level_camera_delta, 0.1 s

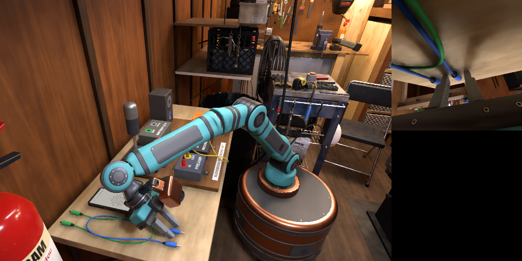R -59 581 415, 68 69 -22, 31 0 95, 28. Camera 596, 1 51 86, 100 -2 0

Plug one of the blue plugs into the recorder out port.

R500500500500500500472
